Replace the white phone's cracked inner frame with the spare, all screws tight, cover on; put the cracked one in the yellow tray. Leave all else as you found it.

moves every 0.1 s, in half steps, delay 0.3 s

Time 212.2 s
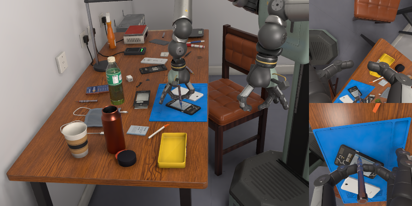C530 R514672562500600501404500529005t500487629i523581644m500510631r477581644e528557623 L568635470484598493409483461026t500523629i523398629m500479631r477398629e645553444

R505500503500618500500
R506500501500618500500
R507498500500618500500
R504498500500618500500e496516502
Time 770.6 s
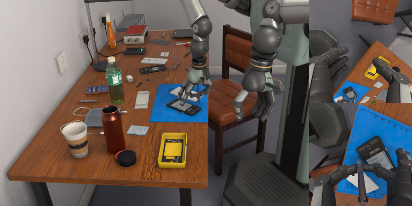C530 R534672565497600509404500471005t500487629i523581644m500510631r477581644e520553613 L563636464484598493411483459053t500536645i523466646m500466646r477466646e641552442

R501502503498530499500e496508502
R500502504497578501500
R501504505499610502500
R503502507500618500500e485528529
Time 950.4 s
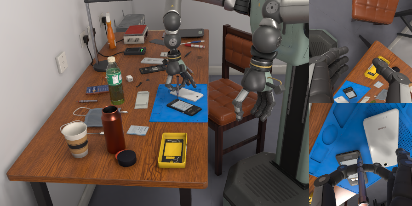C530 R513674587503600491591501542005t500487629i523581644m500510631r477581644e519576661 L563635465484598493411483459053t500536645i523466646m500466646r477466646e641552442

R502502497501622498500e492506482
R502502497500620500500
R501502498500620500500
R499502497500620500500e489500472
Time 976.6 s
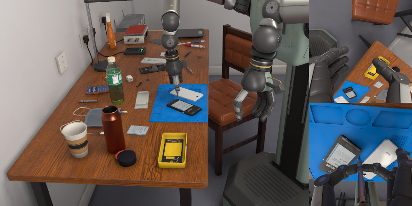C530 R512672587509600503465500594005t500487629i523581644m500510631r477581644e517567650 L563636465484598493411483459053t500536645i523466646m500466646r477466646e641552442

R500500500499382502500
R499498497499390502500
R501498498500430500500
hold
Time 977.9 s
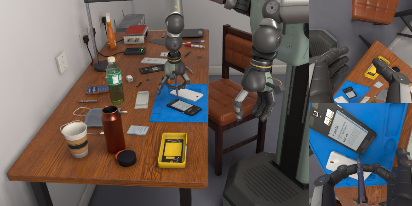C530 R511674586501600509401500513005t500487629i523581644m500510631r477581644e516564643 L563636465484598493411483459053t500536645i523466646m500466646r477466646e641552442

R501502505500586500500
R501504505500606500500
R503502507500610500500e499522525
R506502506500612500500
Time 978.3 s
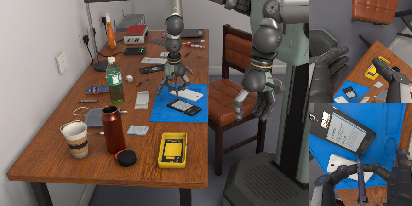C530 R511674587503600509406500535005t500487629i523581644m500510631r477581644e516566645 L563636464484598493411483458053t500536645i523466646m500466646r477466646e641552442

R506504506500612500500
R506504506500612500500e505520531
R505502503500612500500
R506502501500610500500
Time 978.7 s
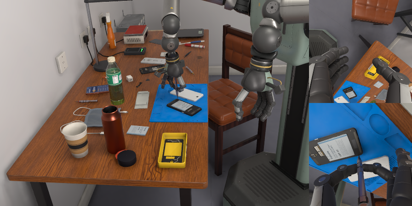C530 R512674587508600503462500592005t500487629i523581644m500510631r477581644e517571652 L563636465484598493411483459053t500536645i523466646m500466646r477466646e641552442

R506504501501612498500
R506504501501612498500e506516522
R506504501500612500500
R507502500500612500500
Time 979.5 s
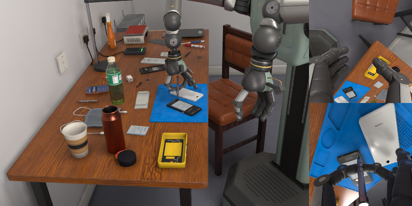C530 R513674587502600491595501531005t500487629i523581644m500510631r477581644e519578662 L563635465484598493411483459053t500536645i523466646m500466646r477466646e641552442

hold
hold
R503494499e499490495
R501486498
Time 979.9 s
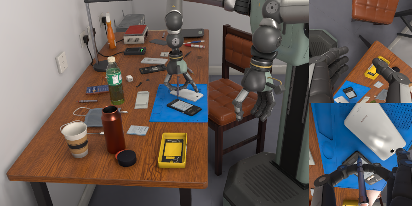C530 R513674587501600490599501512005t500487629i523581644m500510631r477581644e519579663 L563636465484598493411483459053t500536645i523466646m500466646r477466646e641552442

R501488498
hold
hold
R502498501
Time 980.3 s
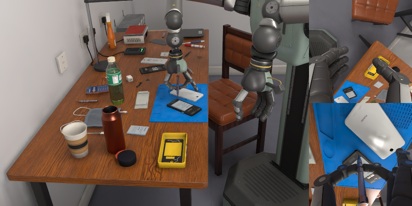C530 R513673586501600490599500512005t500487629i523581644m500510631r477581644e519577662 L563636465484598493411483459053t500536645i523466646m500466646r477466646e641552442

R502500501
R502508501
R502514504502500501500
R502510504
R502504501500508500500
R503504499501546498500
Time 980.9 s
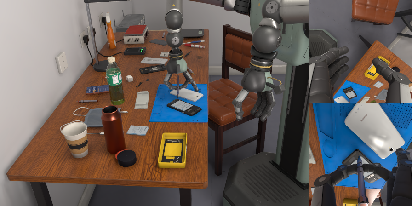C530 R513674586501600491599500512005t500487629i523581644m500510631r477581644e519578662 L563635465484598493411483459053t500536645i523466646m500466646r477466646e641552442

R503502499501588498500
R501504498500606500500e495502488
R501504498500610500500
R501502498500610500500
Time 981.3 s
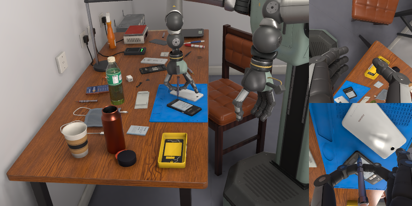C530 R513674586498600491598500479005t500487629i523581644m500510631r477581644e519579661 L563636465484598493411483459053t500536645i523466646m500466646r477466646e641552442

R499504497500612500500
R499504497500612500500e489486463
R498502499500612500500e491478464
R497502501500612500500e493478461
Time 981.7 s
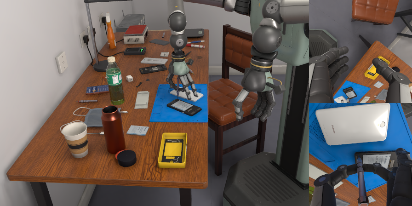C530 R513674585492600494560500420005t500487629i523581644m500510631r477581644e517579658 L563635465484598493411483459053t500536645i523466646m500466646r477466646e641552442

R497502501501612498500e493482465
R496502502500612500500
R498502503500610500500e497484470
R498502503500614500500
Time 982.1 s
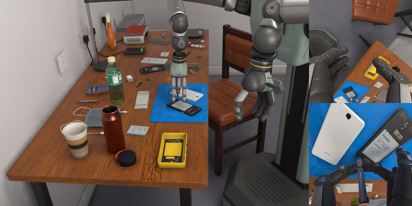C530 R512674585491600503471500404005t500487629i523581644m500510631r477581644e515574650 L563635465484598493411483459053t500536645i523466646m500466646r477466646e641552442

R498502503500604500500e498498485
R500502504500566500500
R501502503500524500500
hold
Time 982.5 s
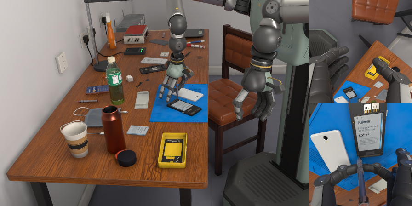C530 R511674585495600508415500447005t500487629i523581644m500510631r477581644e515572646 L563636465484598493411483459053t500536645i523466646m500466646r477466646e641552442

hold
R501494505
R501486505
R501488505
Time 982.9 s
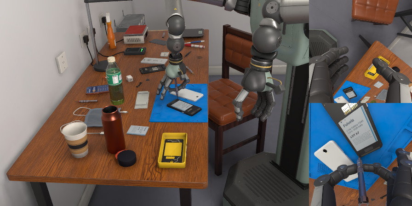C530 R511674586497600508407500464005t500487629i523581644m500510631r477581644e515572646 L563635465484598493411483459053t500536645i523466646m500466646r477466646e641552442

R501494503
hold
hold
R503498499
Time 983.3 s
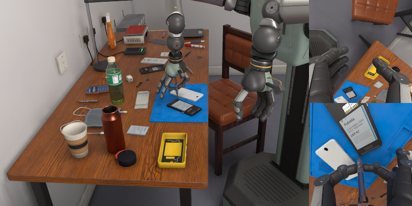C530 R511673586497600508407500464005t500487629i523581644m500510631r477581644e515572647 L563635465484598493411483459053t500536645i523466646m500466646r477466646e641552442

R503498499502492501500
R503498499500452500500
R504498498499406502500
R505498499499386502500e505490512
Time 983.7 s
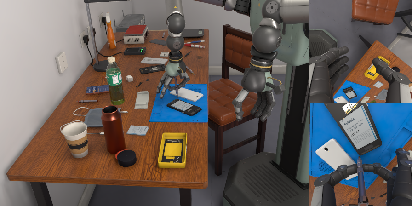C530 R511672586497600509407500462005t500487629i523581644m500510631r477581644e515571646 L563635465484598493411483459053t500536645i523466646m500466646r477466646e641552442

R505498499500384500500
R504498500500382500500e507494520
R506500501498380499500
R506500501498380499500e510494527
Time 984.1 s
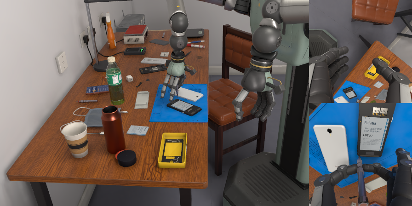C530 R512672585491600503471500404005t500487629i523581644m500510631r477581644e516570649 L563635465484598493411483459053t500536645i523466646m500466646r477466646e641552442

R505500503500382500500
R503498502500382500500
R504498505500382500500e509494517
R504498505500382500500
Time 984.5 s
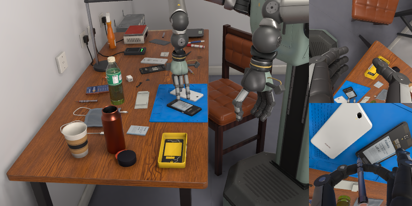C530 R513672585492600495547500412005t500487629i523581644m500510631r477581644e518569655 L563635465484598493411483459053t500536645i523466646m500466646r477466646e641552442

R502498504500382500500
R501498505498380499500
R501498505498382499500e500508504
R500498504499380502500e495518497
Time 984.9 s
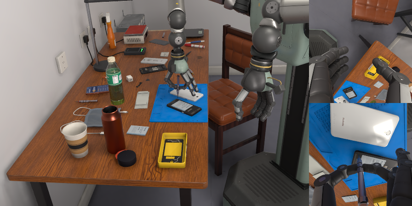C530 R513672586499600491600500491005t500487629i523581644m500510631r477581644e520568658 L563635465484598493411483459053t500536645i523466646m500466646r477466646e641552442

R500500504499380502500
R500500504500380500500
R498498503500380500500
R497498501500382500500
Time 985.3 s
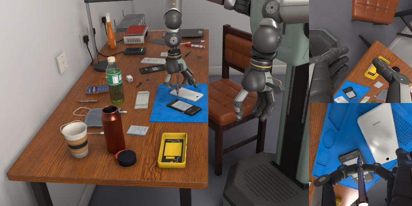C530 R513672587506600493577500564005t500487629i523581644m500510631r477581644e519570659 L563635465484598493411483459053t500536645i523466646m500466646r477466646e641552442

R497498501500382500500e490498471
R497498501500382500500
R497498501498382499500
R498498499498380499500
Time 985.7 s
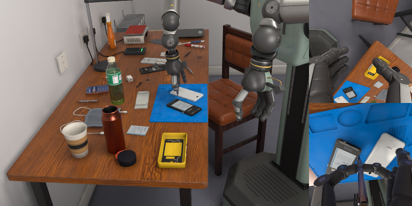C530 R512672587509600501498500600005t500487629i523581644m500510631r477581644e518568652 L563635465484598493411483459053t500536645i523466646m500466646r477466646e641552442

R498498499500382500500
R499498497499382502500e501476468
R501498498499390502500
R502498501500432500500
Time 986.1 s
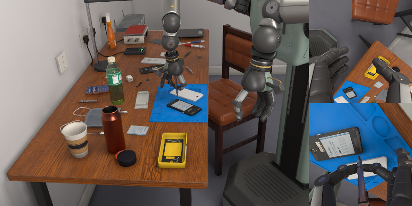C530 R511672587505600508415500552005t500487629i523581644m500510631r477581644e517565646 L563636465484598493411483459053t500536645i523466646m500466646r477466646e641552442

R502498501500476500500
hold
hold
R502510501
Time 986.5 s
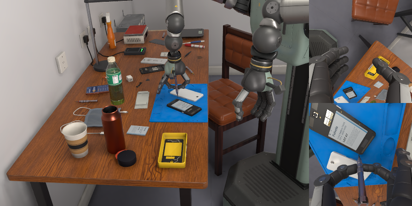C530 R511672587501600509401499513005t500487629i523581644m500510631r477581644e517562643 L563636465484598493411483459053t500536645i523466646m500466646r477466646e641552442

R502518501
hold
R502502501498506499500
R501502503500544500500
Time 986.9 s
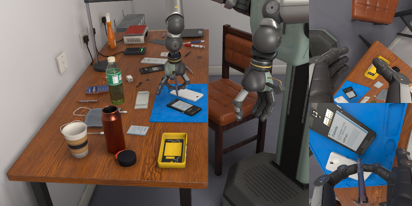C530 R511674586501600509401499513005t500487629i523581644m500510631r477581644e516563642 L563635465484598493411483459053t500536645i523466646m500466646r477466646e641552442

R501502505500588500500
R503502507500608500500e498520522
R504502505500610500500
R504502505500612500500
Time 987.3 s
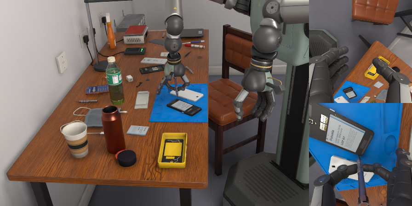C530 R511674587504600508410500544005t500487629i523581644m500510631r477581644e516565644 L563636464484598493411483459053t500536645i523466646m500466646r477466646e641552442

R504502505500612500500
R504502505500612500500e504520528
R507504504500612500500
R508502502500612500500
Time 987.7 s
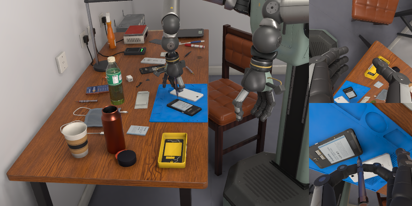C530 R512674587509600502481500598005t500487629i523581644m500510631r477581644e517570651 L563636465484598493411483459053t500536645i523466646m500466646r477466646e641552442

R506502501500612500500
R506502501501614498500e506516522
R506502501501612498500
R505502499500612500500
